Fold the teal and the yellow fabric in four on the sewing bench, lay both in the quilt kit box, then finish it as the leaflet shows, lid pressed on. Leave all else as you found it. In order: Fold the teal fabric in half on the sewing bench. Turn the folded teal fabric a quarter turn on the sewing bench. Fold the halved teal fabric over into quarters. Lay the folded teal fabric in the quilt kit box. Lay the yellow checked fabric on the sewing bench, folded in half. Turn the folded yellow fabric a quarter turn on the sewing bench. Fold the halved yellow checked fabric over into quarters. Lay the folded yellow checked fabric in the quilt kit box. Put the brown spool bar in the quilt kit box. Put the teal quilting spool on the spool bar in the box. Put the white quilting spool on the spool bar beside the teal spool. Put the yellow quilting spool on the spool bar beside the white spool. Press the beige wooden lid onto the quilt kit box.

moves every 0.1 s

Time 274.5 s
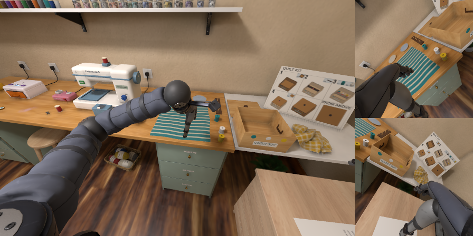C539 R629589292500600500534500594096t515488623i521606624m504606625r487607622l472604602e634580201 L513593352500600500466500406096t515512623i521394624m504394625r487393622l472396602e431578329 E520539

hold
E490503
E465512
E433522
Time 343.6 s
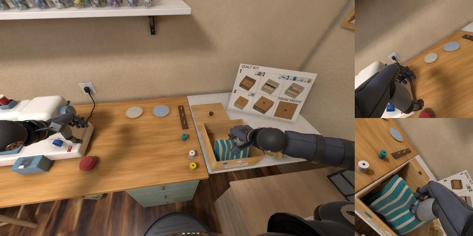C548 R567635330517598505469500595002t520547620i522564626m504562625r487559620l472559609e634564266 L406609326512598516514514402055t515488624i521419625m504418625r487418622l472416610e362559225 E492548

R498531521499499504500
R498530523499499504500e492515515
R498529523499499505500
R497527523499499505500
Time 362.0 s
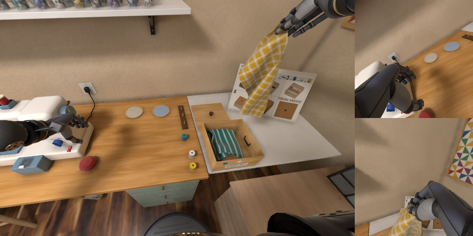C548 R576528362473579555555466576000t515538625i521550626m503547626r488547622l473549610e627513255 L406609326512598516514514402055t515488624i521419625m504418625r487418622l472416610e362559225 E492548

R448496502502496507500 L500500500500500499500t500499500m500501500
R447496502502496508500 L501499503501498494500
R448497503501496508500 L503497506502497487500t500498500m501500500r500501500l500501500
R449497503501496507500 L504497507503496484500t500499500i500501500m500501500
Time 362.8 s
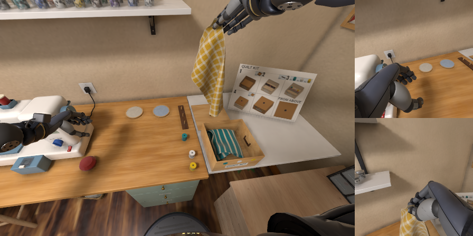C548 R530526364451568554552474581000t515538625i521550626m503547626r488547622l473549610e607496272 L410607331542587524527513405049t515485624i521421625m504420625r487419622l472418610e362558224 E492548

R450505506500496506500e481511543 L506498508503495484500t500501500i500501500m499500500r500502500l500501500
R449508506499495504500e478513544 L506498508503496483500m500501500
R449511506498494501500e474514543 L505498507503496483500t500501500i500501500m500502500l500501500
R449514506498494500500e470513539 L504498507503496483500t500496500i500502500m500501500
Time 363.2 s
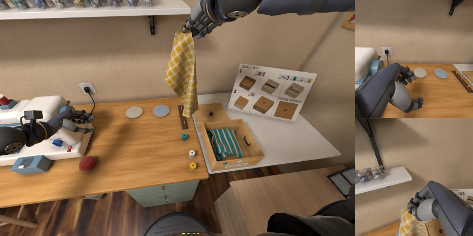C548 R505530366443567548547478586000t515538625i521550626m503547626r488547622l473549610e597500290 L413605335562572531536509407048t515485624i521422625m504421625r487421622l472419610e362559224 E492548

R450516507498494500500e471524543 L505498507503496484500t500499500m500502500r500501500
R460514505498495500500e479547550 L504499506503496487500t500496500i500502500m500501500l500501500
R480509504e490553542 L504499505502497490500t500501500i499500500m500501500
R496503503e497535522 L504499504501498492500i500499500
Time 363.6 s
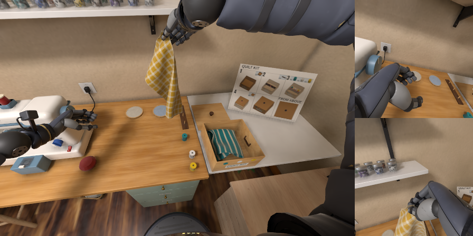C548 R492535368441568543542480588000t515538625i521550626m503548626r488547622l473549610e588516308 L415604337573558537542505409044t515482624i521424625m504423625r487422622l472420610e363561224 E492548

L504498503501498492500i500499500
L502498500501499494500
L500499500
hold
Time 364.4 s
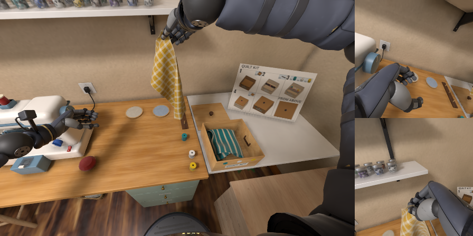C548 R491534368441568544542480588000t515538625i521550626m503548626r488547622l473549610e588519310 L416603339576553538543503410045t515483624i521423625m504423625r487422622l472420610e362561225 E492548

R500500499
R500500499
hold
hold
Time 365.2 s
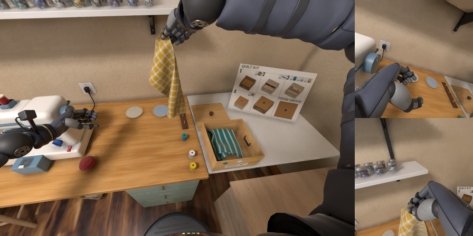C548 R491534368441568544542480588000t515538625i521550626m503548626r488547622l473549610e588519310 L416603339576553538543503410045t515483624i521423625m504423625r487422622l472420610e363561225 E492548

hold
hold
hold
hold
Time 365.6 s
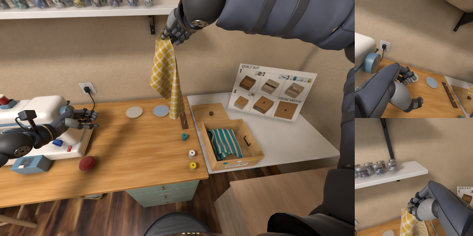C548 R491534368441568544542480588000t515538625i521550626m503548626r488547622l473549610e588519310 L416603339576553538543503410045t515483624i521423625m504423625r487422622l472420610e362561225 E492548

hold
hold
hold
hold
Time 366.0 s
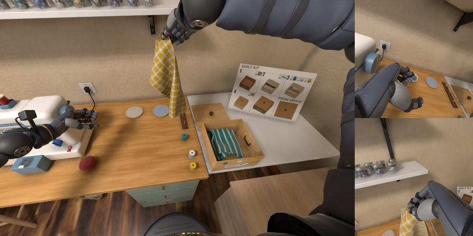C548 R491534368441568544542480588000t515538625i521550626m503548626r488547622l473549610e588519310 L416603339576553538543503410045t515483624i521423625m504423625r487422622l472420610e362561225 E492548

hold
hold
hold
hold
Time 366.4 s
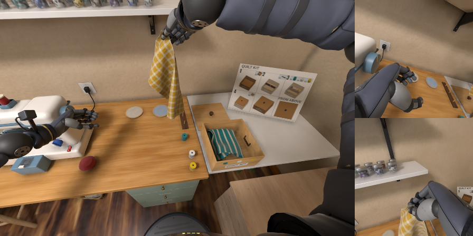C548 R491534368441568544542480588000t515538625i521550626m503548626r488547622l473549610e588519310 L416603339576553538543503410045t515483624i521423625m504423625r487422622l472420610e362561225 E492548

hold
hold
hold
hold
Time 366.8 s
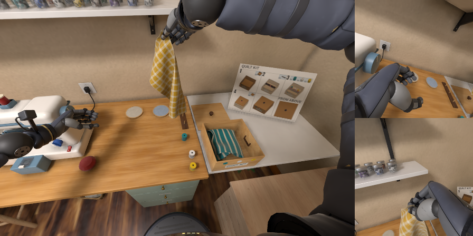C548 R491534368441568544542480588000t515538625i521550626m503548626r488547622l473549610e588519310 L416603339576553538543503410045t515483624i521423625m504423625r487422622l472420610e362561225 E492548

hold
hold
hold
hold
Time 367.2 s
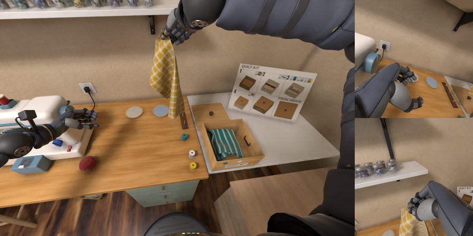C548 R491534368441568544542480588000t515538625i521550626m503548626r488547622l473549610e588519310 L416603339576553538543503410045t515483624i521423625m504423625r487422622l472420610e362561225 E492548

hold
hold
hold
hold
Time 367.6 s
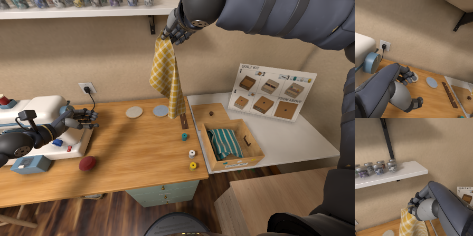C548 R491534368441568544542480588000t515538625i521550626m503548626r488547622l473549610e588519310 L416603339576553538543503410045t515483624i521423625m504423625r487422622l472420610e362561225 E492548

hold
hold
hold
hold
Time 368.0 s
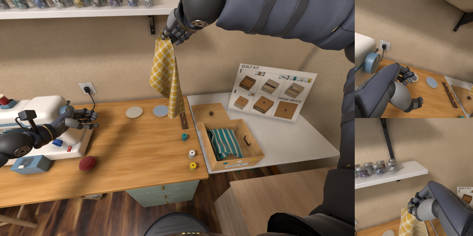C548 R491534368441568544542480588000t515538625i521550626m503548626r488547622l473549610e588519310 L416603339576553538543503410045t515483624i521423625m504423625r487422622l472420610e362561225 E492548

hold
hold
R500500499500499499500 L501499499r500501500l500499500
R500501498502496497500e504497497 L506495499501502498500l500501500
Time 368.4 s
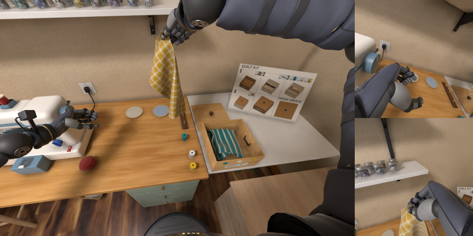C548 R491534368441568543542480589000t515538625i521550626m503548626r488547622l473549610e588519310 L416603338576553538543503410045t515483624i521423625m504423625r487422622l472420610e362561225 E492548

R499502497504492495500e507494494 L511490499501505495500
R499502496505490493500e509492492 L514487499501507494500t500498500i500501500
R500502496505489493500e508492491 L516485498501508493500t500494500i500504500m500501500
R499502495505489493500e508492491 L518484498502509492500t500499500i500501500m500501500r500501500
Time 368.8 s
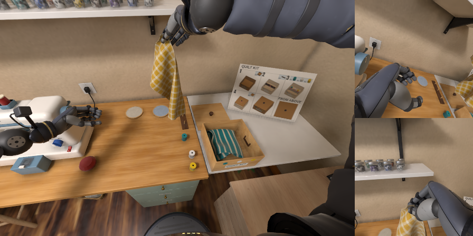C548 R491536366442571540527471592000t515539625i521550626m503548626r488547622l473549610e591516307 L421599338583546532535501407043t515481624i521424625m504423625r487423622l472421610e362562226 E492548

R498502495505488492500e507491490 L520482498502510491500m500501500
R498502495506487491500m502490494e507490489 L522480497502511491500i500499500m500501500l500501500
R498503495506486491500e508493491 L523478497502512490500
R498504494507486491500 L524478497502512489500e504520510
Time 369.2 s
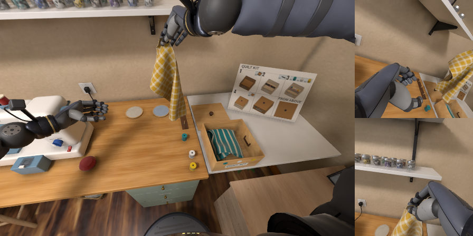C548 R490537364444575535506461592000t515539625i521550626m506549626r488547622l473549610e594513303 L431590336592533519520500402043t515482624i521424625m504424625r487423622l472421610e363567229 E492548

R498504494507486490500 L523480498501511490500
R498504494506486490500 L520483498501510492500
R498503494506485491500 L513487499501507494500
R498503494507485491500
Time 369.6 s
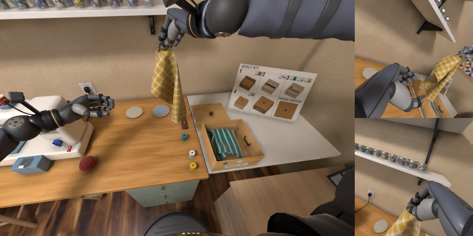C548 R489539361448579531480453586000t515539625i522550626m507549627r488547622l473549610e597513301 L439582335597522506506500400043t515482624i521424625m504424625r487423622l472422610e365573233 E492548

R498502494507486491500
R497503494507486490500
R497504494506486490500 L500500500
R497504494506486490500
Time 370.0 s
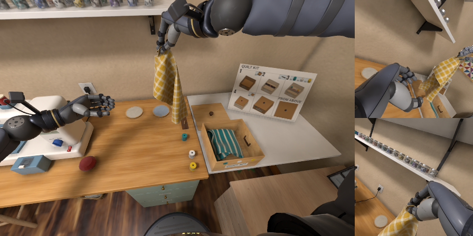C548 R488541358454584528454450573000t515539625i522550626m507549627r488547622l473549610e598511300 L439582335598521506506500400043t515482624i521424625m504424625r487423622l472422610e365574233 E492548

R497503494507485490500
R498503494507485490500
R498503494507486491500e499498499
R497503494507486491500e499502502
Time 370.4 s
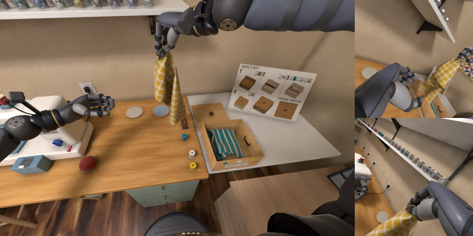C548 R487542356460587528433451556000t515539625i522550626m507549627r488547622l473549610e597509298 L439582335598521506506500400043t515482624i521424625m504424625r487423622l472422610e365574233 E492548

R497504494507485490500e500505505
R497504493507485490500e500508507
R498504493507485490500
R498504493507485490500
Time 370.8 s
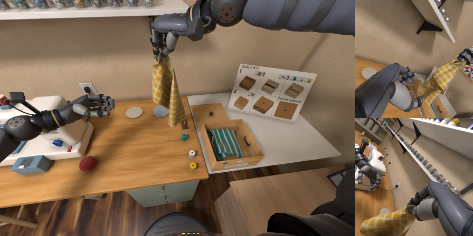C548 R486544353466590529416457535000t515539625i522550626m507550627r488547622l473549610e597512301 L439582335598521506506500400043t515482624i521424625m504424625r487423622l472422610e365574233 E492548

R498503494507486490500
R497503494506486490500
R498503495505489493500
hold
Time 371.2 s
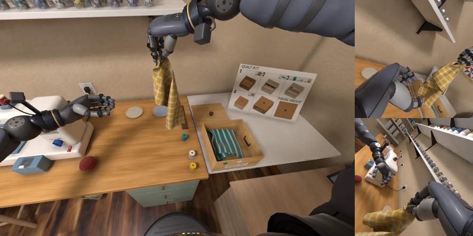C548 R486546351472591531408465517000t514539625i522550626m507550627r488547622l473549610e596516304 L439582335598521506506500400043t515482624i521424625m504424625r487423622l472422610e365574233 E492548

R500500499
hold
hold
hold
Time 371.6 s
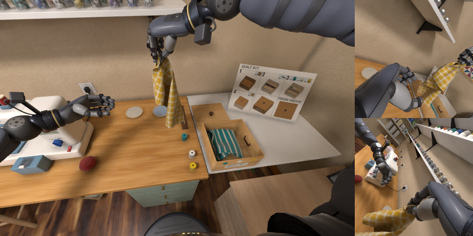C548 R486546351471591531408465517000t514539625i522550626m507550627r488547622l473549610e596516305 L439582335598521506506500400043t515482624i521424625m504424625r487423622l472422610e365574233 E492548

hold
R500501501500500499500
hold
hold
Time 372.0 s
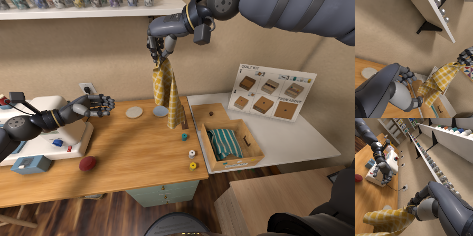C548 R486546351472591531407466517000t514539625i522550626m507550627r488547622l473549610e595516305 L439582335598521506506500400043t515482624i521424625m504424625r487423622l472422610e365574233 E492548

hold
hold
hold
hold
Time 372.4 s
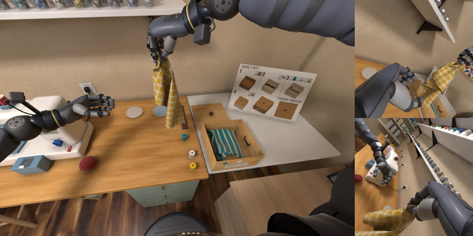C548 R486546351472591531407466517000t514539625i522550626m507550627r488547622l473549610e595516305 L439582335598521506506500400043t515482624i521424625m504424625r487423622l472422610e365574233 E492548

hold
hold
hold
hold
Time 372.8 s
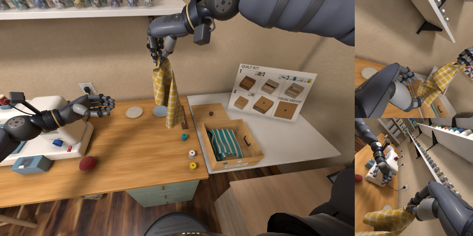C548 R486546351472591531407466517000t514539625i522550626m507550627r488547622l473549610e595516305 L439582335598521506506500400043t515482624i521424625m504424625r487423622l472422610e365574233 E492548

hold
hold
hold
hold
hold
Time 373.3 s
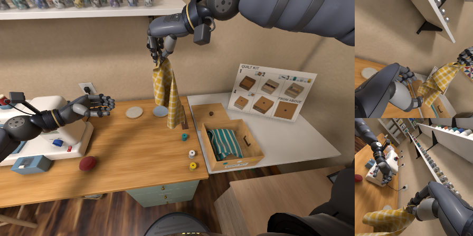C548 R486546351472591531407466517000t514539625i522550626m507550627r488547622l473549610e595516305 L439582335598521506506500400043t515482624i521424625m504424625r487423622l472422610e365574233 E492548

L510498509500507499500
L519496518500514499500t500501500m500499500
L524496525500517499500
L524496526499518499500i500499500r500499500l501499500
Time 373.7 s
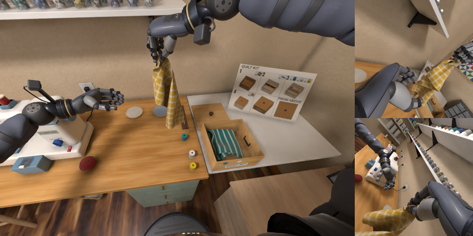C548 R486546351472591531407466517000t514539625i522550626m507550627r488547622l473549610e595516305 L446581341598520490490500401043t515483624i521424625m504424625r487423622l472422610e370581246 E492548

L525495525499518498500
R500499499 L526495524500518498500t500501500m500499500
L526496523500518499500i500499500
L526495524499518499500t500501500i500499500r500499500l500499500
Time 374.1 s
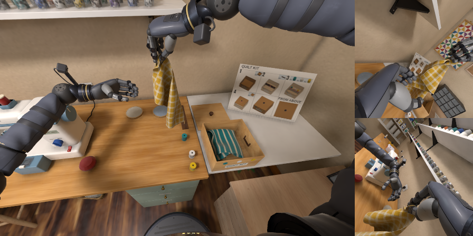C548 R486546351472591531407466517000t514539625i522550626m507550627r488547622l473549610e595516305 L457579351590517461460500408045t515483624i521423625m504423625r487423622l473421610e382586269 E492548

L526495525499518499500
L526496524500518499500t500501500i500499500m500499500r500499500
L525496523500517499500
L522496519499515499500
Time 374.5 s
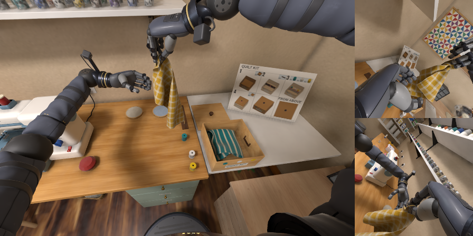C548 R486546351472591531407466517000t514539625i522550626m507550627r488547622l473549610e595516305 L468577360577515438437500422047t514484624i521422625m504422625r487422622l473420610e402581291 E492548

L514497511500509499500
L504499504500503500500
hold
hold
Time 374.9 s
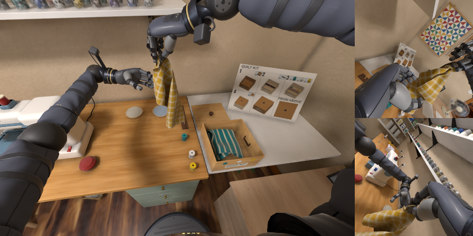C548 R486546351472591531407466517000t514539625i522550626m507550627r488547622l473549610e595516305 L470576362574514434433500426047t514484624i521422625m504422625r487422622l473420610e411577298 E492548

hold
hold
hold
L501500500
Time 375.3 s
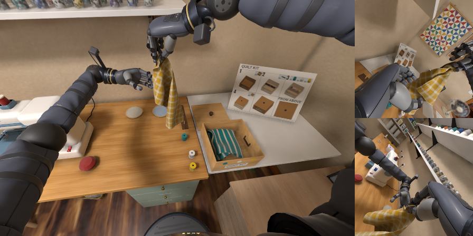C548 R485546351472591531407466517000t514539625i522550626m507550627r488547622l473549610e595516305 L470576362574514434433500425047t514484624i521422625m504422625r487422622l473420610e411577297 E492548

L500500500
hold
hold
hold
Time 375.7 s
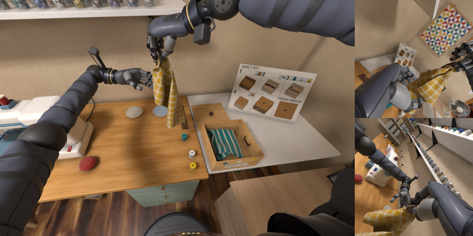C548 R486546351472591531407466517000t514539625i522550626m507550627r488547622l473549610e595516305 L470576362574514434434500425047t514484624i521422625m504422625r487422622l473420610e411577298 E492548

L507499494t501500500r500501500l500501500
L513498487t501495500i500503500m500501500r500502500l500502500e487508491
L515499484t500498500i500502500m500502500l500501500e485509489
L515500485t500494500i500504500r500502500l500501500
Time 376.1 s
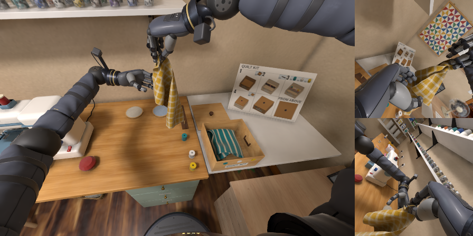C548 R486546351472591531407466517000t514539625i522550626m507550627r488547622l473549610e595516305 L475576357574514434434500425043t515481624i521424625m504423625r487423622l473421610e407580295 E492548

L515501487t500501500i500501500m500502500
L512501489t500501500
L507501493
hold
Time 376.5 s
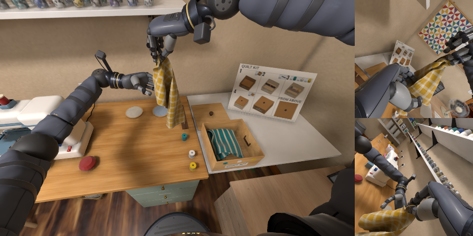C548 R485546351472591531407466517000t514539625i522550626m507550627r488547622l473549610e595516305 L479576353574514434433500425042t515482624i521425625m504424625r487424622l473422610e405583292 E492548

L500500500
Lt500497500i500505500m500504500r500505500l500502500
Lt500496500l500503500
Lt500496500i500505500m500505500r500506500
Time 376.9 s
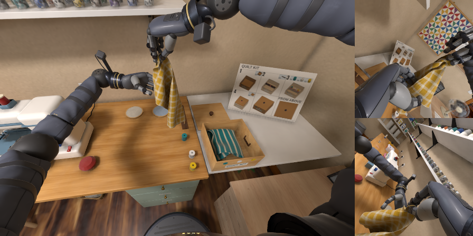C548 R486546351472591531407466517000t514539625i522550626m507550627r488547622l473549610e595516305 L479576354574514434434500425035t515479624i521429626m504428625r487429622l473424610e405583292 E492548

Lt500496500i500506500m500505500r500506500l500503500
Lt500496500i500505500m500505500r500506500l500503500
Lt500496500i500506500m500505500r500506500l500503500
Lt500496500i500506500m500505500r500506500l500504500
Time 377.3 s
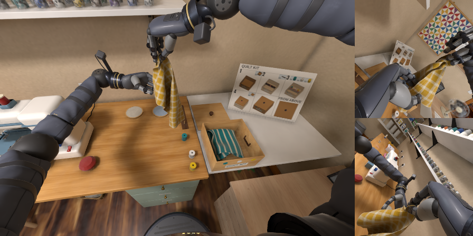C548 R486546351472591531407466517000t514539625i522550626m507550627r488547622l473549610e595516305 L479576354574514434434500425024t515475624i521436626m504434625r487436622l473427610e405583292 E492548

Lt500496500i500506500m500505500r500506500l500504500
Lt500496500i500506500m500505500r500506500l500505500
Lt500496500i500506500m500505500r500506500l500505500
Lt500496500i500506500m500505500r500506500l500506500
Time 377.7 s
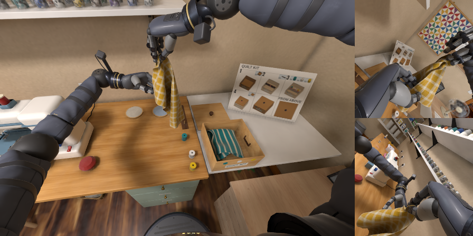C548 R486546351472591531407466517000t514539625i522550626m507550627r488547622l473549610e595516305 L479576354574514434434500425013t515470624i521443626m504440625r487443622l472433610e405583292 E492548

Lt500496500i500506500m500505500r500506500l500506500
Lt500495500i500507499m500505500r500506500l500506500
Lt500495500i500507499m500505500r500506499l500506500
Lt500495500m500505500r500505499l500506500
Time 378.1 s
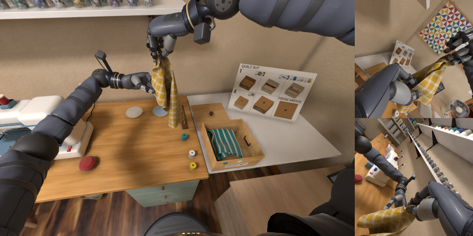C548 R486546351472591531407466517000t514539625i522550626m507550627r488547622l473549610e595516305 L479576354574514434434500425003t515466625i521449626m504446625r487450622l472440610e405583292 E492548

Lt500494500i500504499m500505500l500506499
Lt500493500m500505500l500506499
Lt500495499m500501500l501507500
Lt501482494i498510496m500504498
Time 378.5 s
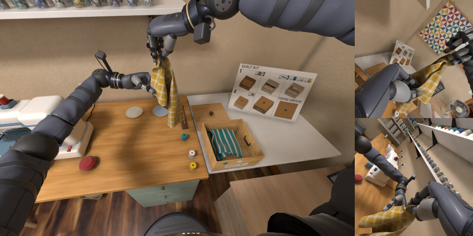C548 R486546351472591531407466517000t514539625i522550626m507550627r488547622l473549610e595516305 L479576354574514434434500425000t515464626i522450626m504450626r487453621l472449610e405583292 E492548

Lt503470487i497517492m501507496
Lt505463482i497522490m501510495
hold
hold
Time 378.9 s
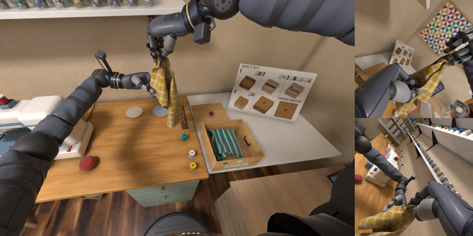C548 R486546351472591531407466517000t514539625i522550626m507550627r488547622l473549610e595516305 L479576354574514434434500425000t514462625i522450626m504451625r487453621l473451610e405583292 E492548

hold
hold
hold
hold
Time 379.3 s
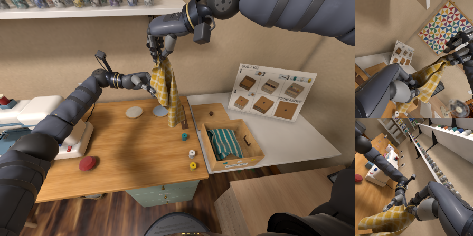C548 R486546351472591531407466517000t514539625i522550626m507550627r488547622l473549610e595516305 L479576354574514434434500425000t514462625i522450626m504451625r487453621l473451610e405583292 E492548

L499499499
hold
hold
hold
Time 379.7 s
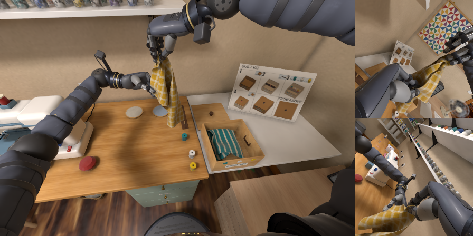C548 R486546351472591531407466517000t514539625i522550626m507550627r488547622l473549610e595516305 L479576353574514434434500425000t514462625i522450626m504451625r487453621l473451610e404583292 E492548

R502501499 L495494500502494502500
R504502498499501501500 L490487499503488503500
R505503497 L486482498504485504500
R505502496500501501500 L486482497504484504500
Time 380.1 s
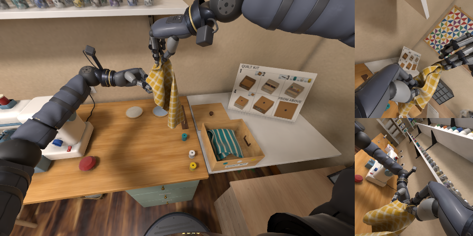C548 R487547351472591530408465518000t514539625i522550626m507550627r488547622l473549610e597517304 L475571354583521448447501415000t514461625i522450626m504451625r487453621l473451610e396582287 E492548

R505502497499501501500 L486482498505484505500
R505503498499501501500 L487483499504485505500e473486480
R505504498499501501500 L488482499504485504500e475483481
R505503498499501501500 L488482499504485504500
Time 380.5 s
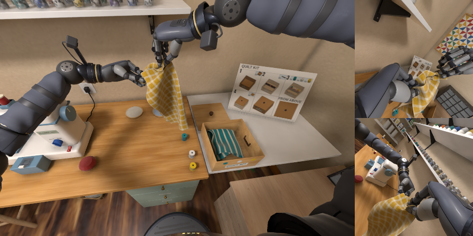C548 R489548350471591529409464520000t514539625i522550626m507550627r488547622l473549610e599517303 L470564354591529470467503405000t514461625i522450626m504451625r487453621l473451610e385577278 E492548

R505502497499501501500 L487482498504484504500
R505503497499501501500 L487483498504484504500
R505503497499501501500 L488484498504485504500
R505503498499501501500 L490485498504487504500
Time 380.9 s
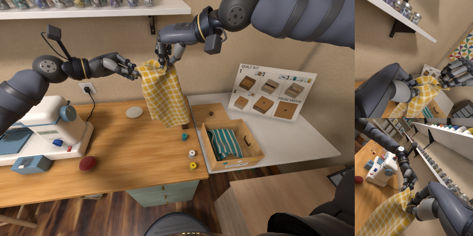C548 R491549349470591529410463522000t514539625i522550626m507550627r488547622l473549610e602518302 L465557354593536493489508401000t514461625i522449626m504451625r487453621l473451610e377569270 E492548

L494490499502492503500
L497496500501497501500
R501500500
hold
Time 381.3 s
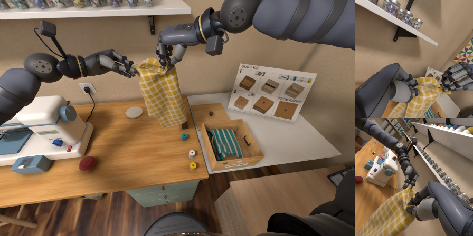C548 R492550348469591528410463522000t514539625i522550626m507550627r488547622l473549610e602518301 L464555354593538498494509401000t514461625i522449626m504451625r487453621l473451610e374565268 E492548

hold
Rt504529486i497483492m498490494r500502500l499502500
Rt502512494i499497497m498501497r499510501l498510501
Rt501493499i499512500m498512499r500516501l498517500
